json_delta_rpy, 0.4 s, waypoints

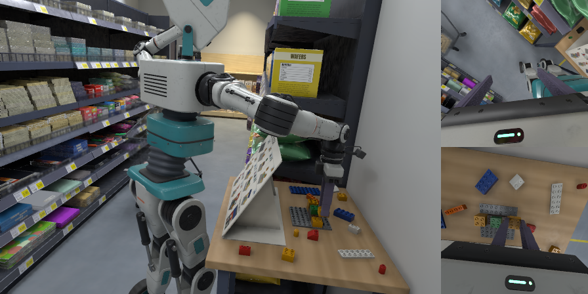R 248 -542 70, 0 -1 -100, -76 -65 1, 31. L 270 280 409, 0 0 -100, 0 -100 0, 128. Base. Camera -581 -958 520, 63 72 -29, 76 -65 5

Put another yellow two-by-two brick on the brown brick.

{"right": {"position": {"x": -3.6, "y": 16.9, "z": -14.8}, "rotation": {"roll": 0.5, "pitch": 0.1, "yaw": 1.9}, "grip": 0.17}, "left": {"position": {"x": 0.4, "y": -1.0, "z": 0.2}, "rotation": {"roll": 0.0, "pitch": -0.2, "yaw": 0.1}}, "base": {"forward": -0.2, "left": 0.0, "turn_left": 0.0}}
